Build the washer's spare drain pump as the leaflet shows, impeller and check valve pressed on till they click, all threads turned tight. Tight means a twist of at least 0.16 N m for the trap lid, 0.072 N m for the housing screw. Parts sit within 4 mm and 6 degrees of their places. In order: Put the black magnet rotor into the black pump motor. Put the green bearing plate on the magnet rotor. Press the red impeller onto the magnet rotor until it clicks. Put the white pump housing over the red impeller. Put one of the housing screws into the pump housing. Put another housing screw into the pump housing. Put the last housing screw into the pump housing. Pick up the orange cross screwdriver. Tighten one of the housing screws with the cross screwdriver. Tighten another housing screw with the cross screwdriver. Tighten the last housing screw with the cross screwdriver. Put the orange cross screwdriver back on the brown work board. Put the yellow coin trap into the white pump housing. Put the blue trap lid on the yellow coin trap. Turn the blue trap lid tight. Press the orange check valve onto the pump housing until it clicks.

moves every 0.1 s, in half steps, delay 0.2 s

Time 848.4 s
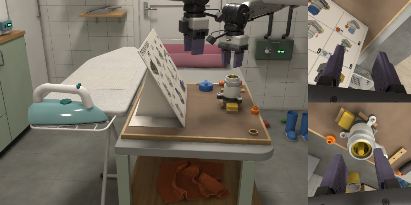C522 R569582548500600499438501578042e638521590 L530562517500600500533500406046e468501466

R486508537500490500540
R474510567500482500540
R464512593500476500540
R459514609502472501536
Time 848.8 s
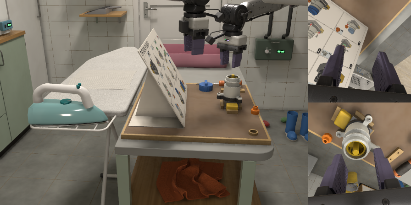C522 R567583553500600499434501575049e637519591 L530562517500600500533500406046e468501466

R459520609502470501500
R463540597500468500500
R467564584500468500500
R474584567502470501500
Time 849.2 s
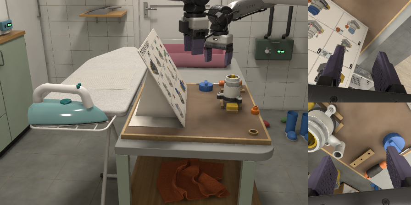C522 R558587576501600499420501559085e633516592 L530562517500600500533500406046e468501466

R480590557502472501500
R485574539502480501500
R490548524502486501500
R496524511
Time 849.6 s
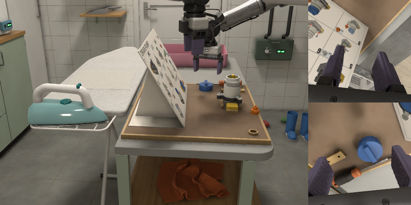C522 R553604590501600499409501541090e624522588 L530562517500600500533500406046e468501466

hold
hold
hold
R504508508500500500481
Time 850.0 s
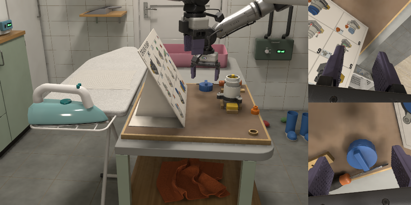C522 R552609592501600500407500537090e623523587 L530562517500600500533500406046e468501466

R506516514
R510526522
R511536525
R508542520
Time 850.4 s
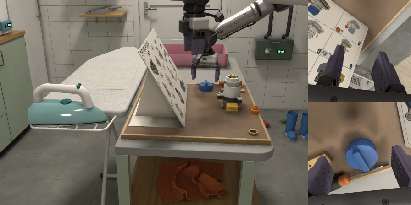C522 R553612595501600500407501537086e623524586 L530562517500600500533500406046e468501466

R503540509
R499530502
R502522501
hold
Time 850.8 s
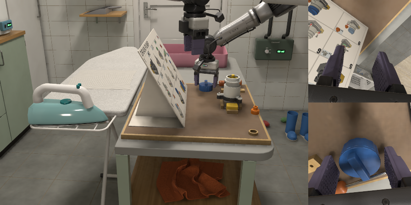C522 R554620598501600500407501537071e620529583 L530562517500600500533500406046e468501466

hold
hold
R499500502499500502460
R500500500499500502460
R500500500500500500460
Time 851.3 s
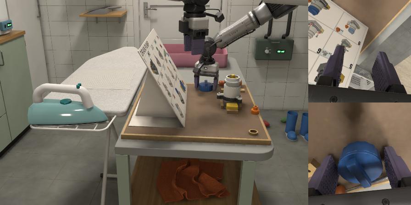C522 R554621598500600500407500537071e620529582 L530562517500600500533500406046e468501466

hold
R498500499500500500460
R500500500500500500460
R500500500500500500490
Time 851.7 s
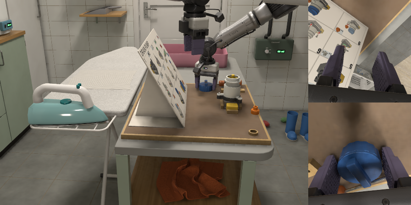C522 R554621598500600500407500537059e620529582 L530562517500600500533500406046e468501466

R500500500500500500490
R500500500500500500490
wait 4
R501488498
R501474496
R506448489
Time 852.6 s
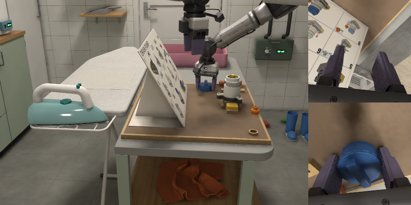C522 R554621598500600500407500537058e620529583 L530562517500600500533500406046e468501466

R509424478
R513402466
R513392458
R516392450
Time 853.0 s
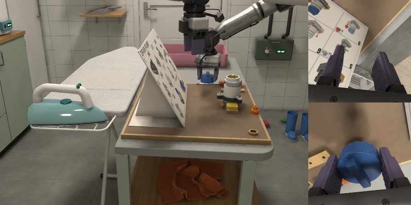C522 R556605593500600500407500537058e628521589 L530562517500600500533500406046e468501466

R520400443e536450524
R527424429e530462518
R532450412
R538480395498498499500
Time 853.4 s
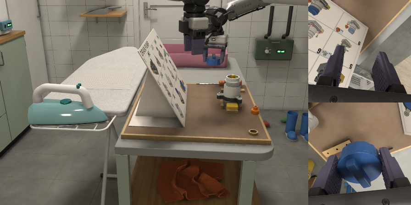C522 R560584581499600501407499537058e636511594 L530562517500600500533500406046e468501466

R538500388
R536516394
R531522409
R521520440
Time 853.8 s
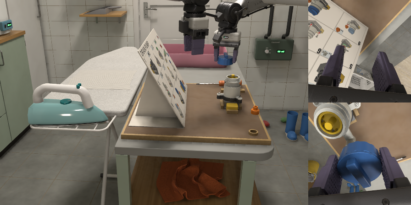C522 R569583559500600500407500536058e639514593 L530562517500600500533500406046e468501466

R512514468
R506508487
hold
hold
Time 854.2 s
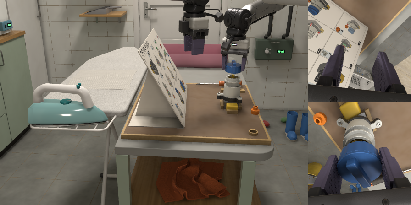C522 R572586550500600500407500536058e639518591 L530562517500600500533500406046e468501466

hold
R499502502
R499508502
R500510500
R498512499
R500512500
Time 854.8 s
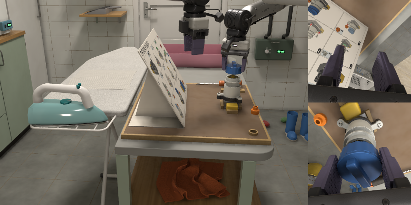C522 R572587550500600500407500536058e639519591 L530562517500600500533500406046e468501466

R500512500
R500510500
R500510500
R500512500
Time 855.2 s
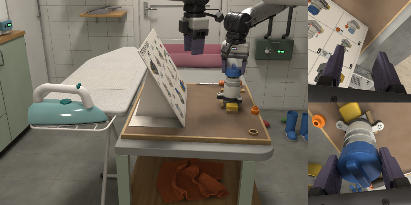C522 R572590550500600500407500536058e639520591 L530562517500600500533500406046e468501466

R500512500
R500510500
R500504500
R500500500
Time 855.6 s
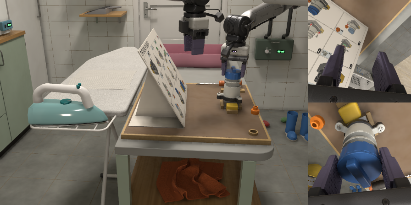C522 R572592550500600500407500536058e638521590 L530562517500600500533500406046e468501466

hold
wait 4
R500500500500544500500
R500502500500590500500
R500502500500608500500
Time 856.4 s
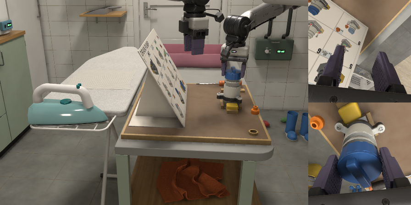C522 R572592550500600500412500547058e639522589 L530562517500600500533500406046e468501466

R500502500500608500500
R500502500500608500500
R502502501500608500500
R502502501500608500500e515528480
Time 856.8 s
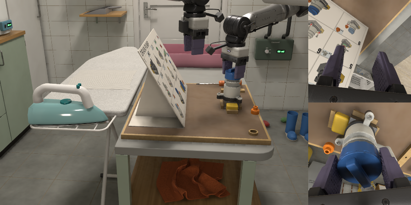C522 R572592550500600500473500596058e644530585 L530562517500600500533500406046e468501466

R501502498500608500500
R501502498500608500500
R501502498500608500500
R501502498500610500500
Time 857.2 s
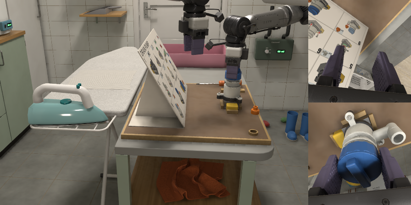C522 R572592550500600500551500586058e647537580 L530562517500600500533500406046e468501466

R501502498500610500500
R501502498500608500500
R501502498500600500511
R501502498500564500500
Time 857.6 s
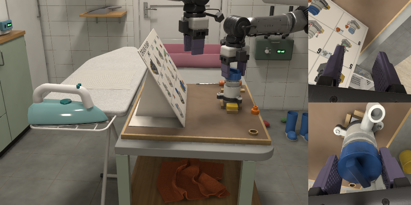C522 R572593550500600500598500522058e650545573 L530562517500600500533500406046e468501466

hold
hold
hold
hold
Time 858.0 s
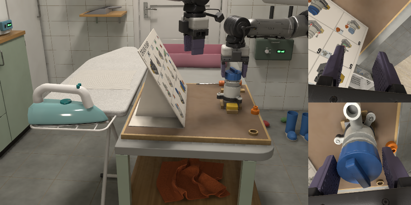C522 R572593550500600500600500493069e651547569 L530562517500600500533500406046e468501466

R500500500500492500500
R500498500500450500500
R500498500500406500500
R499498502500384500500e484456543
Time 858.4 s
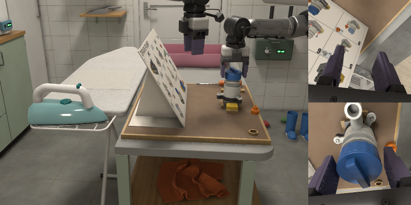C522 R572593550500600500600500500069e651547570 L530562517500600500533500406046e468501466

R498500499500380500500
R500500500500380500500
R500500500498380499500
R500498500498380499500
